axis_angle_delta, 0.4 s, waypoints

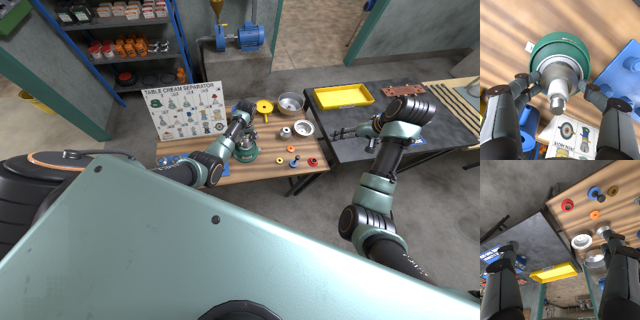R 608 -262 306, 27 3 -96, -9 100 0, 126, tips 0 -75 146, 12 74 147, -12 74 147. L 574 174 113, 1 -1 -100, -85 52 -2, 57, tips 0 37 146, 12 -36 147, -12 -37 147. Base. Camera 113 23 843, 42 17 -89, 37 -93 0

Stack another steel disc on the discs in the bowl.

right position: 0.0 0.0 0.0; rotation: -0.73 -0.68 0.07 0.3; middle: 0.0 0.0 0.0
left position: 0.0 -0.1 0.8; gripper: 6.3; thumb: 0.0 0.3 0.0; index: 0.0 -0.4 0.0; middle: 0.0 -0.2 0.0
base: 0.1 0.0 0.0
